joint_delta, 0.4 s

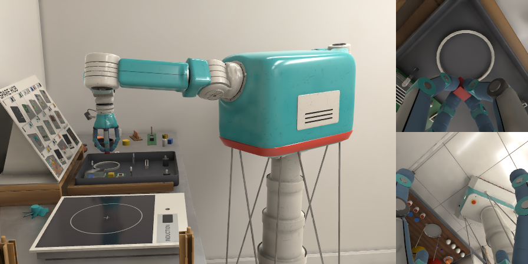R joints 72 77 -68 121 -87 84 81, 391 -302 927, -1 1 -100, -93 37 1, 126, tips 0 -73 123, 72 0 123, 0 72 123, -72 0 123. L joints 55 92 -65 107 -86 74 4, 398 467 883, 0 -1 -100, 91 -42 0, 6, tips 0 10 123, 13 0 123, 0 -9 123, -12 0 123. Torso joints 416. Base. Camera -975 1045 1296, 80 -56 -24, -58 -82 0

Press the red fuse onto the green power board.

R500500500501500500500500 L464568502576509462846494t500485491i477500486m500522484r523500485 B500500500
